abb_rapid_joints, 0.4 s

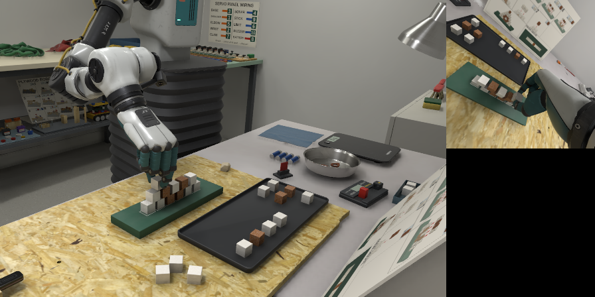R joints 19 39 97 43 -73 -4, 526 -424 90, 0 0 -100, 99 14 0, 7, tips 15 31 124, 15 61 126, 6 44 67, -10 42 59, -22 41 54. Torso joints 297. Base. Camera 1059 -803 399, -65 67 -35, 70 71 6
MoveAbsJ [19.2,39.5,96.5,42.9,-73.1,-3.6], vmax, fine, tool0;
g_MoveTo 6.6;
Set_thumb [15.3,30.9,124.1];
Set_index [15.4,60.9,125.7];
Set_middle [6.3,43.9,66.5];
Set_ring [-10.0,41.8,59.4];
Set_little [-21.7,40.6,53.9];
Set_torso [297.2];
Set_base [0.0,0.0,0.0];

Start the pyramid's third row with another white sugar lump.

MoveAbsJ [19.1,39.2,96.3,42.7,-72.8,-3.8], vmax, fine, tool0;
g_MoveTo 0.0;
Set_thumb [16.3,42.9,121.2];
Set_index [16.7,49.5,122.3];
Set_middle [6.3,44.8,63.0];
Set_ring [-10.0,42.8,56.4];
Set_little [-21.7,41.5,51.8];
Set_base [0.0,-0.1,0.0];
